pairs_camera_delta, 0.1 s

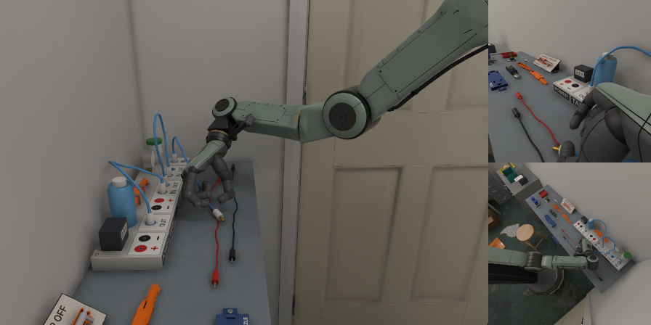R -69 103 913, 28 94 -17, -83 15 -53, 11, tips 23 35 128, 23 79 130, 8 53 89, -13 48 80. Base. Camera 467, 0 -93 -37

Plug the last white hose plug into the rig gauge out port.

position x=+0 y=+0 z=+0 rotation rx=+0.1 ry=+0.2 rz=+0.1 grip=+1 thumb thumb_x=+0 thumb_y=+0 thumb_z=+0 index index_x=+0 index_y=+0 index_z=+0 middle middle_x=+0 middle_y=+0 middle_z=+0 ring ring_x=+0 ring_y=+0 ring_z=+0 | base forward=+0 left=+0 turn_left=+0.0
